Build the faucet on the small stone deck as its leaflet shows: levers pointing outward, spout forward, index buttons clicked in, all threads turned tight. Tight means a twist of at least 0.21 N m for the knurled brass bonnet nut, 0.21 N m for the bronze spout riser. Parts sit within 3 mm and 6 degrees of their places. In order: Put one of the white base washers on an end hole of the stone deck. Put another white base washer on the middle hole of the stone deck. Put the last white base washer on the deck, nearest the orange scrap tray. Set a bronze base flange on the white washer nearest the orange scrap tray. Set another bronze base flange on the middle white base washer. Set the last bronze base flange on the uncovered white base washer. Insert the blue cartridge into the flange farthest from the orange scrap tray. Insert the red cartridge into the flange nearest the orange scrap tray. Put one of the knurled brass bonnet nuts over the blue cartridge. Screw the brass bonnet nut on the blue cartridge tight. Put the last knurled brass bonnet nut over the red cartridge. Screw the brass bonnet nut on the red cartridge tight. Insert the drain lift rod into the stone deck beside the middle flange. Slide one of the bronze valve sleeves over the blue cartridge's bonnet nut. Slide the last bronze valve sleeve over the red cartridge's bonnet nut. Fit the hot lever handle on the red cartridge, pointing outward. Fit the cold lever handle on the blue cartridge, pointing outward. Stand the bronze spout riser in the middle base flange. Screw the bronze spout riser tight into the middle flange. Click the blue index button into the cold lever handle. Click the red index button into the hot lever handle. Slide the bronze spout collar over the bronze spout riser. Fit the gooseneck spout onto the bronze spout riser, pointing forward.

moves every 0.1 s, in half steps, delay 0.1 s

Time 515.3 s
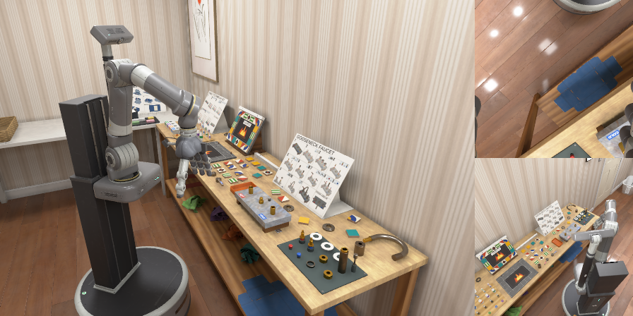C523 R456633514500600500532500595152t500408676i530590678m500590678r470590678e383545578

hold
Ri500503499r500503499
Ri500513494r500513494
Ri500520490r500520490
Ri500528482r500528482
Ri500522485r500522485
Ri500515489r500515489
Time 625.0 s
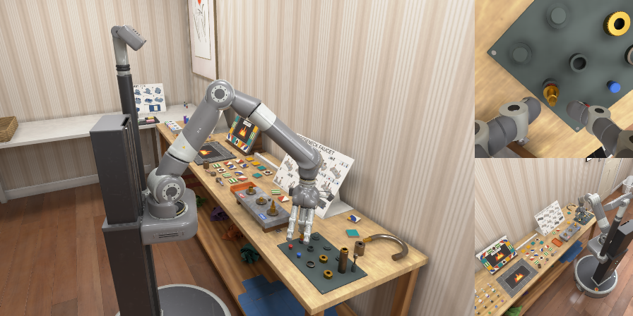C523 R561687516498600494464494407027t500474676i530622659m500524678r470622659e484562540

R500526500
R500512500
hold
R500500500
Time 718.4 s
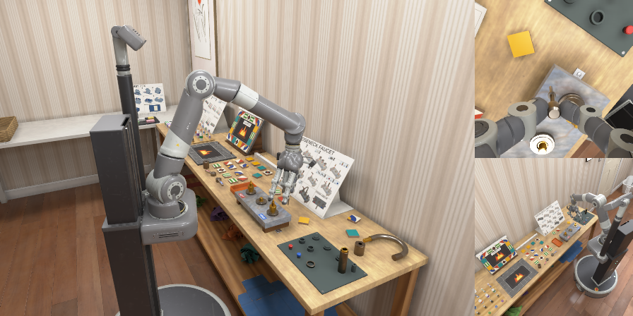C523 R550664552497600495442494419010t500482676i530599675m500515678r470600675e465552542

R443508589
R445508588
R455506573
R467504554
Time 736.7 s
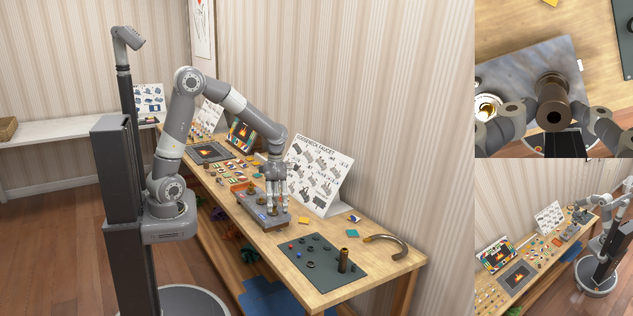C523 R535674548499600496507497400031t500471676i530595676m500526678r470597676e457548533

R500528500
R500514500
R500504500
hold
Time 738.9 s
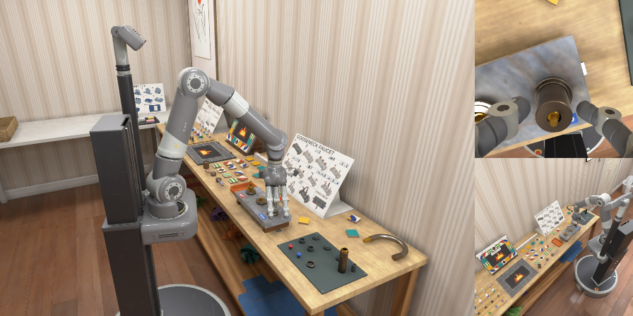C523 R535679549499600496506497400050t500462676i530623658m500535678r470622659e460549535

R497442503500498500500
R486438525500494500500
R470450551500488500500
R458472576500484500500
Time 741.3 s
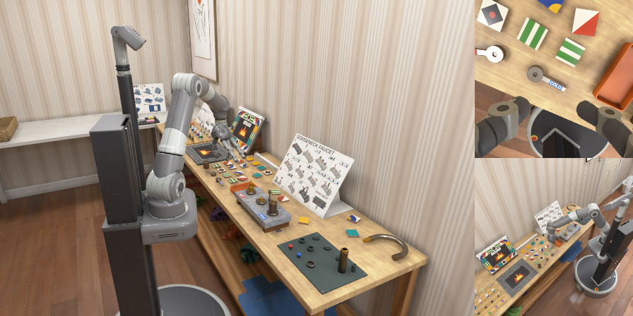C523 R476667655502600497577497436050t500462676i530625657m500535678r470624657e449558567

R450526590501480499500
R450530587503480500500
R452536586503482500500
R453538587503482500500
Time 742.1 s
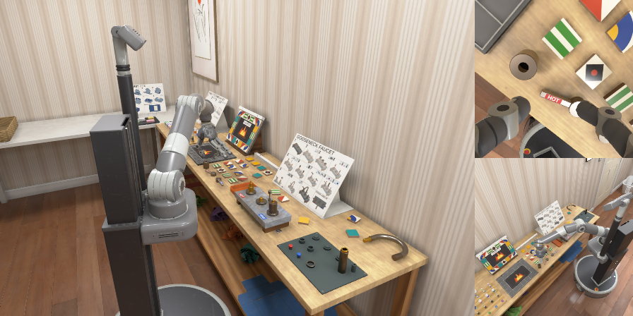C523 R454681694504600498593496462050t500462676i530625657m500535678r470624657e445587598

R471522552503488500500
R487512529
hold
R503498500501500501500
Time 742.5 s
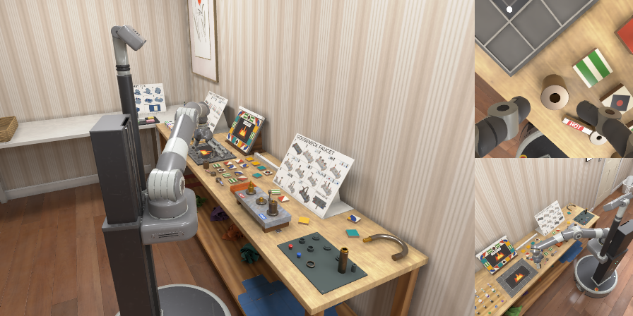C523 R449686704504600498595495469050t500462676i530625657m500535678r470624657e441602607

hold
hold
hold
hold
R501510496
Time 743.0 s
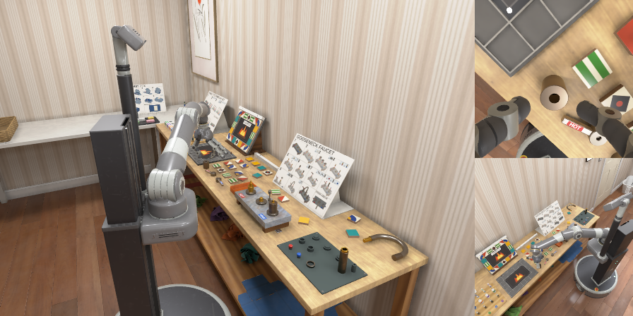C523 R449686704504600499595496469050t500462676i530625657m500535678r470624657e441602607

R503522494
R503536497
R501546499
R500540500
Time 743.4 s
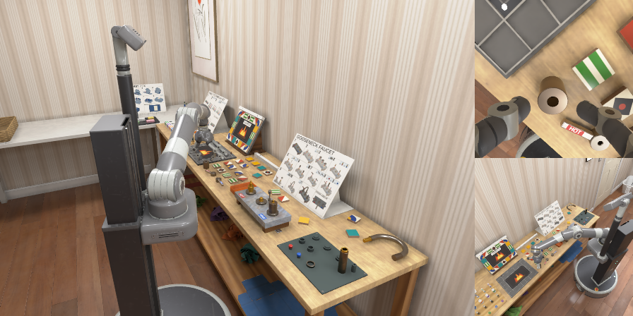C523 R450690703504600499595496469050t500462676i530625657m500535678r470624657e442602607

R500526500
R500512500
hold
hold
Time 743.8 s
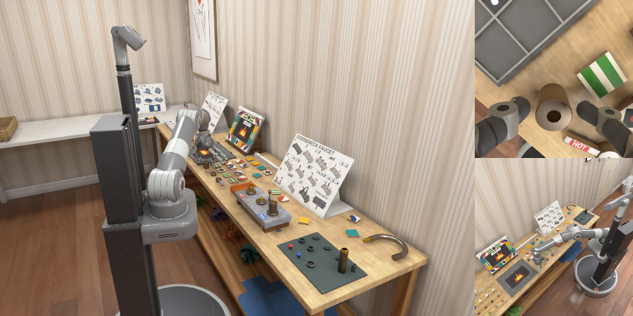C523 R450697703504600499595496469050t500462676i530625657m500535678r470624657e442605608

hold
Rt500505500m500495500
hold
Rt500505500m500495500
Rt500505500m500495500
Rt500505500m500495500
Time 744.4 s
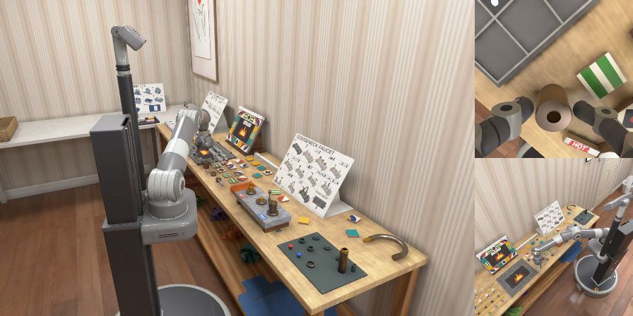C523 R450697703504600499595496469041t500466676i530625657m500531678r470624657e442605608

Rt500505500m500495500
Rt500505500m500495500
Rt500503499i500499501m500495498r500500501
Rt500508497i500494505m500487495r500495505
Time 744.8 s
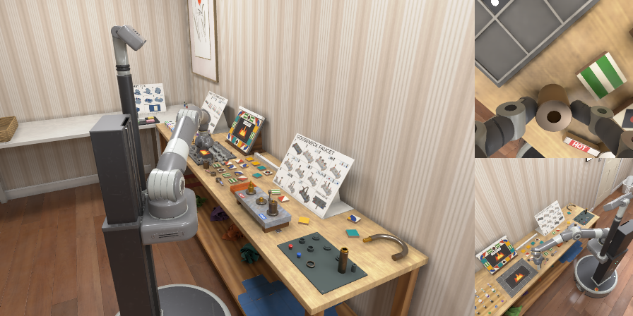C523 R450697703504600499595496469033t500470676i530625657m500527679r470625657e442605608

Rt500513495i500493506m500479492r500493506
R500496500t500514495i500492506m500478492r500491507
R500486500t500514496i500492506r500492507
R504472493i500492506r500492506
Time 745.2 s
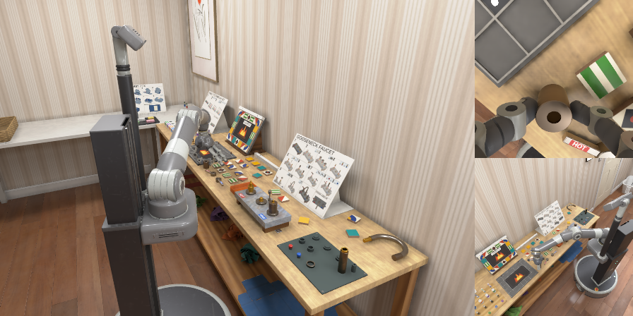C523 R450696703504600499595496469031t500472675i530617663m500526677r470617664e442605608

R512456478i500492505r500492505
R524442459500498500500i500492505r500492505
R535432440500496500500i500492505r500492505
R542430427i500492505r500492505
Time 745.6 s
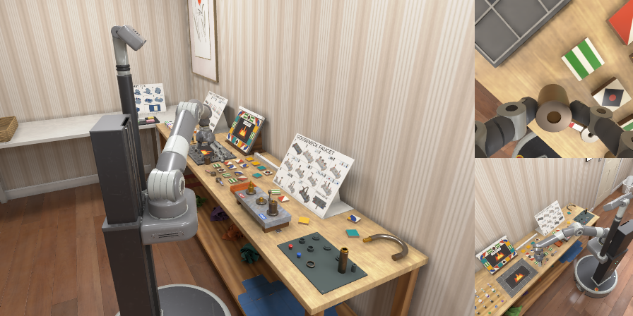C523 R453686697504600499595496470031t500472675i530607669m500526677r470607670e443595603

R545430424499496501500i500492505r500492504
R545432424497496500500i500492504r500495502
R544436421497496500500r500497501
R547444418499496499500r500496502
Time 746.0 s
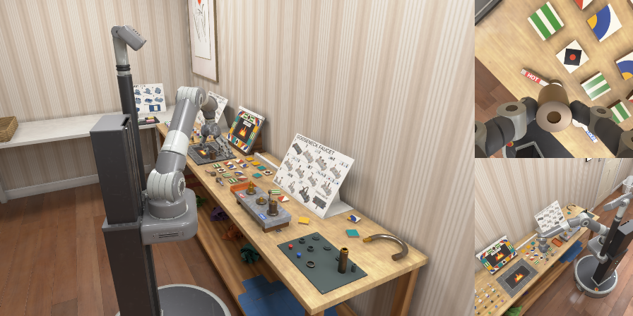C523 R463671680504600500596496473031t500472675i530598675m500526677r470599675e448575589

R553456413499496499500i500497501
R554468408497496500500
R554480408499496501500
R555490407499494501500
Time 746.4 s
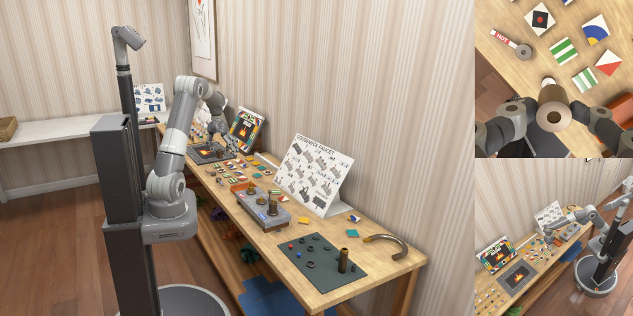C523 R475663661504600500597496476031t500472675i530594676m500526677r470595676e450562572

R556496405497494500500
R556498405497496500500
R556498405497496500500
R556498405500496500500
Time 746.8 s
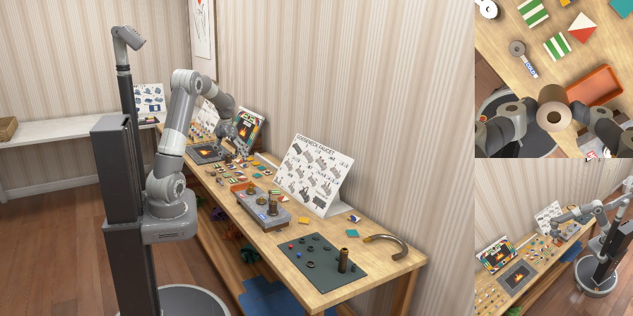C523 R487662640504600500598496480031t500472675i530594676m500526677r470595676e451554557

R556498405500496500500
R554498405497496500500
R555500407497496500500
R556500405499494499500
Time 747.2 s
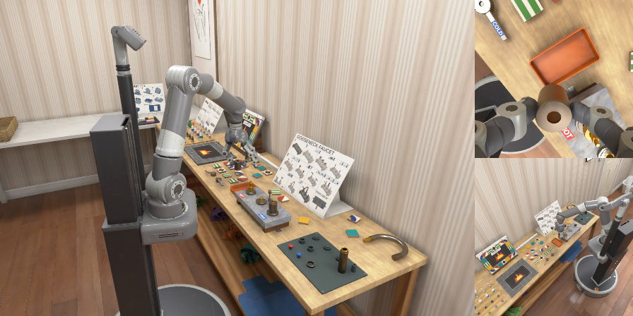C523 R500662619504600500599496483031t500472675i530594676m500526677r470595676e450549545

R556498405
R550498416500496500500
R541500432
R526500453497498500500
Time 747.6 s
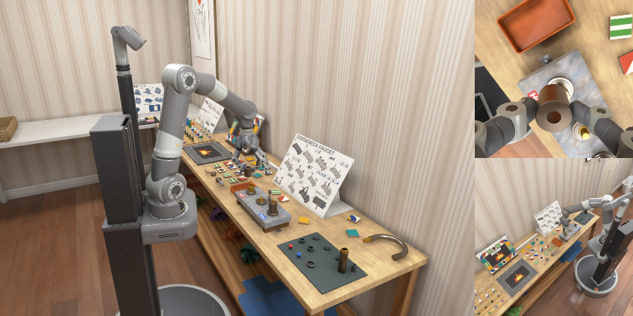C523 R511662599504600500599497487031t500472675i530594676m500526677r470595676e448546536

R512498481
hold
hold
hold
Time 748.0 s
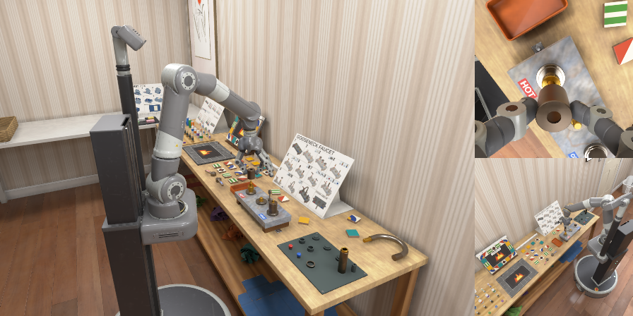C523 R514662595504600499599496488031t500472675i530594676m500526677r470595676e448546535

hold
hold
R500500500
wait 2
R499530501
R499558501
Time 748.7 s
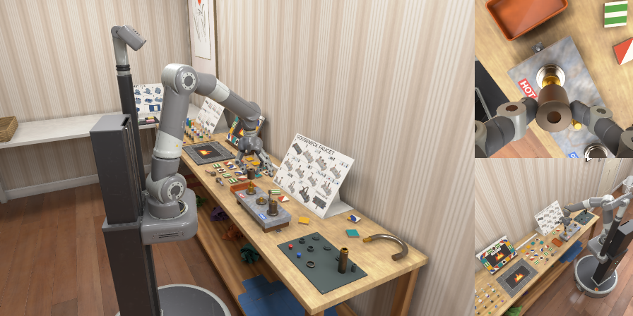C523 R514663595504600499599496488031t500472675i530594676m500526677r470595676e449546535

R500550500499500501500
R500528500
R499526499
R500532500
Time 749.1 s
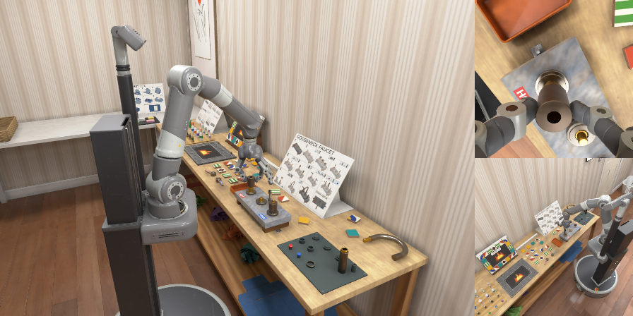C523 R513673595503600499599497488031t500472675i530594676m500526677r470595676e453548539

R500532500
R499528499
R500516500
R500504500
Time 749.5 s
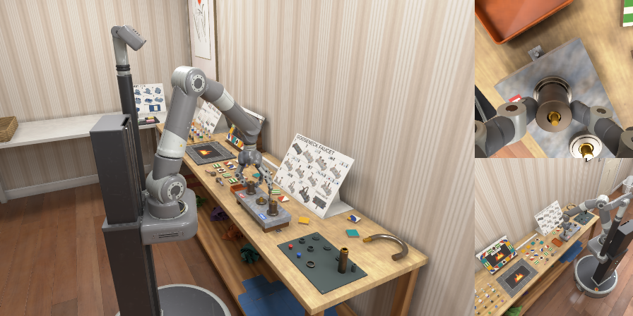C523 R513679595503600499599497488031t500472675i530594676m500526677r470595676e456549542

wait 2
Rt500507498m500489497
Rt500499500m500499500
Rt500498500m500501500
Rt500497500m500502500
Rt500497500m500503500
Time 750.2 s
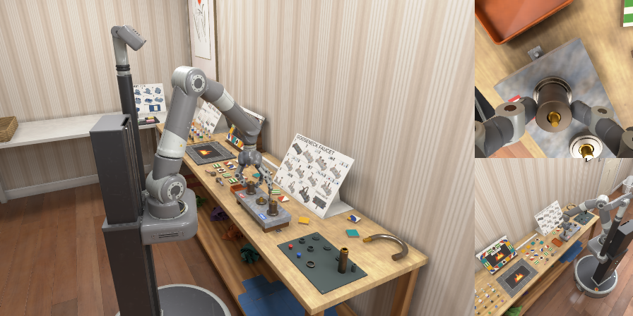C523 R513679595503600499599497488034t500470676i530594676m500527678r470595676e456549542

Rt500492500i500509496m500508500r500508496
Rt500484500i500517491m500516500r500517491
Rt500478500i500517491m500523500r500519489
Rt500473500i500516489m500527500r500516489
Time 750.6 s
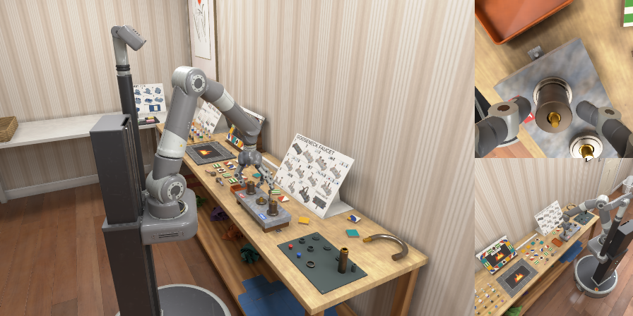C523 R513680595503600499599497488055t500460676i530605671m500538678r470606671e456549542

Rt500478500i500515489m500521500r500511491
Rt500486500i500512491r500510491
Rr500508494
Ri500502498
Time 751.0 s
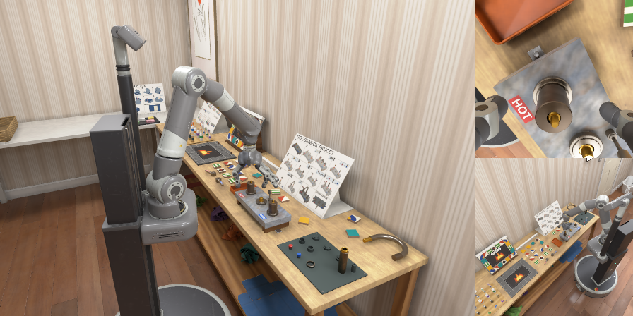C523 R513679595503600499599497488102t500437676i530623658m500562678r470621660e456549542

Ri500502498
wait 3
Ri500503497
hold
hold
R500484500
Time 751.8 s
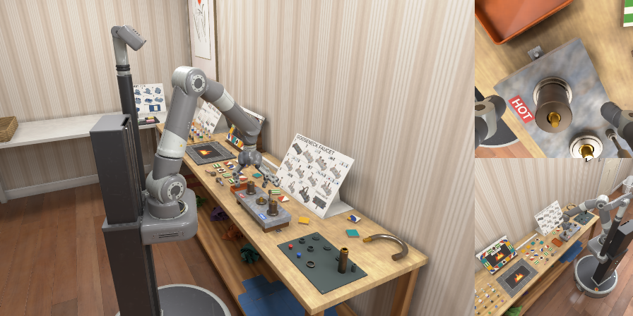C523 R513679595503600499599497488104t500435676i530622659m500563678r470624657e456549542

R500454500
R492436512501488501500
R476440535501470501500
R460460561499450501500
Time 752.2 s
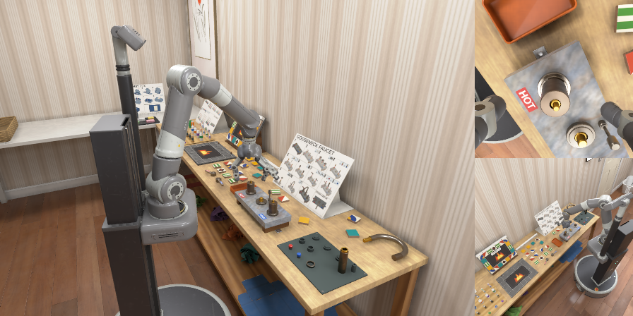C523 R512669597503600500600497494104t500435676i530622659m500563678r470624657e452547538

R449484580496434502500
R442498588497428503500
R440500589500426503500
R442498588501426501500
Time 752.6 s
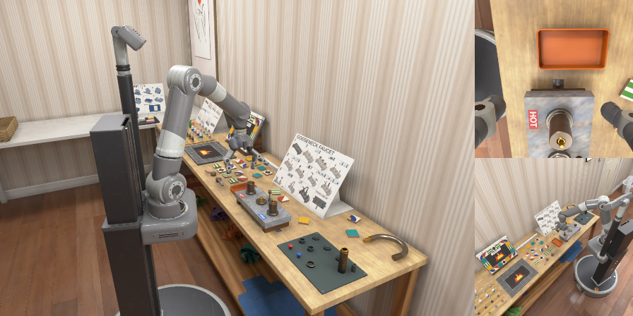C523 R500666615502600499590499544104t500435676i530622659m500563678r470624657e452548542

R442498588501428501500
R442500591500428503500
R442500591500426503500
R440504589501426501500
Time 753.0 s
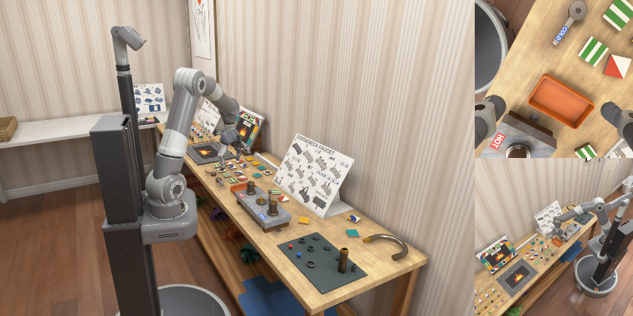C523 R487666635501600500552500586104t500435676i530622659m500563678r470624657e455552551

R442510588501428501500
R443520586501428501500
R446530583503430500500
R447540582503432500500
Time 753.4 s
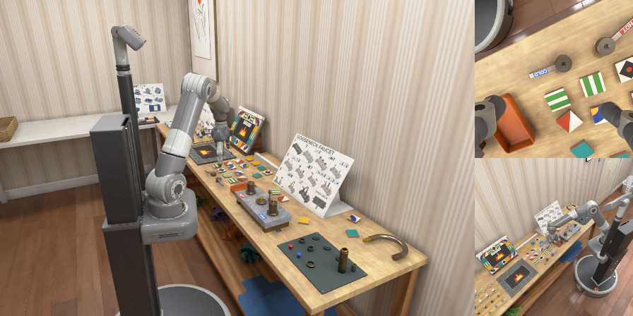C523 R474669654500600500497500600104t500435676i530622659m500563678r470624657e459559563

R450550576503436500500
R452560573503440500500
R454564572504442501500
R459560563504448501500
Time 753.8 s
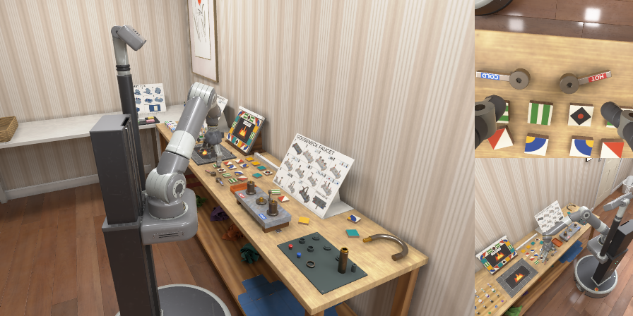C523 R463681672499600500450499587104t500435676i530622659m500563678r470624657e462571578

R468548550503458500500
R479530532503474500500
R491512513503490500500
hold
